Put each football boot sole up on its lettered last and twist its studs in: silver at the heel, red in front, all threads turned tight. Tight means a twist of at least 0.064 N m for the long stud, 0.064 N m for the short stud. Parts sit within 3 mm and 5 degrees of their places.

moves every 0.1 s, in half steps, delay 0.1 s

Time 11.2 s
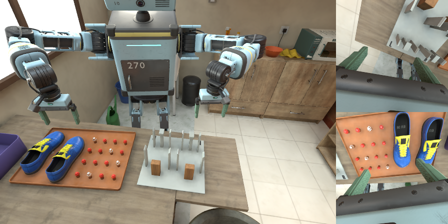C538 R392629393500600500400500493110e342564451 L546631409500600500400500493110e599572465

hold
hold
R492514504500502500488 L498496509500510500496
R484532508500504500500 L498496519500520500500
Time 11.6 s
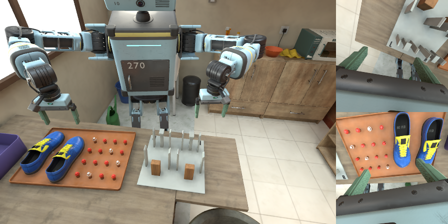C538 R391629393500600500400500493107e342564451 L546630409500600500400500494110e599572465

R477550510498506499500 L498496526500526500500
R473558512498508499500 L497496528500530500500
R469562515500510500500 L499496529500532500500
R469564515500508500500e488518513 L499498529500532500500
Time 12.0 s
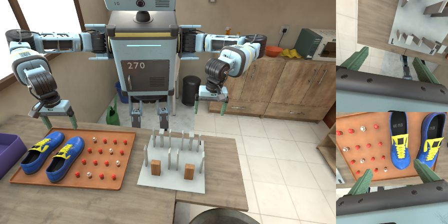C538 R386641395500600500400500498098e338570454 L545630414500600500401500515106e601573469

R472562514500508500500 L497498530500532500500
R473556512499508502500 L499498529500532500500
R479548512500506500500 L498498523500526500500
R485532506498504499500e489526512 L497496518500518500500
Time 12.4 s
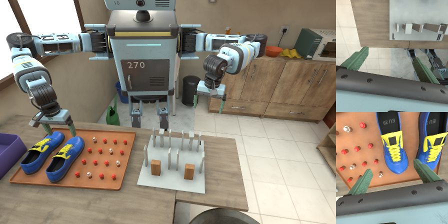C538 R380654398500600500400500505098e336574456 L545630421500600500408500539106e603573472

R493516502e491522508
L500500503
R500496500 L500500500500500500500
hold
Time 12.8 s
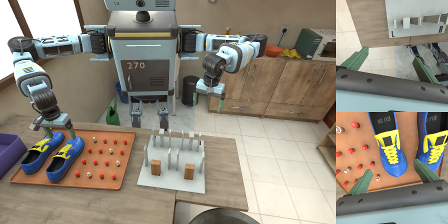C538 R379657399500600499400500506098e335577457 L545629422500600500410501544106e604574473

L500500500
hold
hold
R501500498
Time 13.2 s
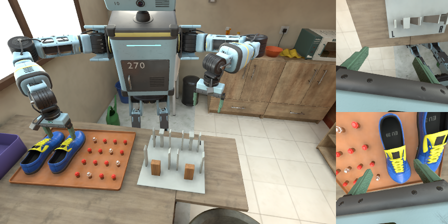C538 R379657399500600499400500506098e335577457 L545629422500600500410500544106e603574473

R497504500500502500500
R480518507502506501500
R466538512502510501500
R474564511
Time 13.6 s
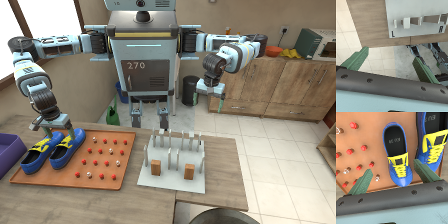C538 R376660400500600500400500509098e334579459 L545629422500600500410500544106e604574473

R487582508
R495584504
R499578502
R500562503
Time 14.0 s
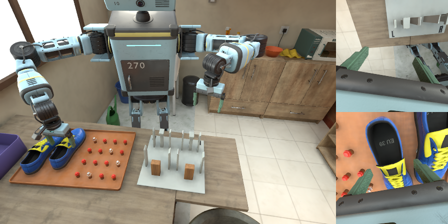C538 R373678401500600500401500511098e336586455 L545629422500600500410500544106e604574473

R499546502
R500534500
R500528500
R500516500
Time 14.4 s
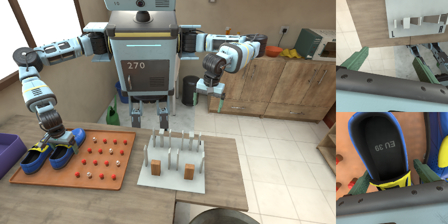C538 R373688401500600500401500511098e338589453 L545629422500600500410501544106e603574473

hold
R500500500
R500500500500500500460
R500500500500500500460
